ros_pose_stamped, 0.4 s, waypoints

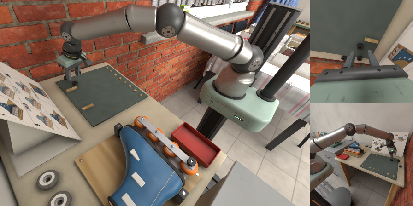R 549 -564 68, 8 -26 -96, 95 31 0, 39. Base. Camera 761 102 526, -59 -43 -69, -69 71 14
pose: {position: {x: 0.5491, y: -0.5636, z: 0.0678}, orientation: {x: 0.581, y: 0.803, z: -0.081, w: 0.108}}
gripper: {position: 0.0391}
base: {forward: 0.0000, left: 0.0000, turn_left: 0.000}

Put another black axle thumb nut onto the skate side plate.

pose: {position: {x: 0.5510, y: -0.5700, z: 0.0479}, orientation: {x: 0.574, y: 0.807, z: -0.080, w: 0.112}}
base: {forward: 0.0000, left: 0.0002, turn_left: 0.000}
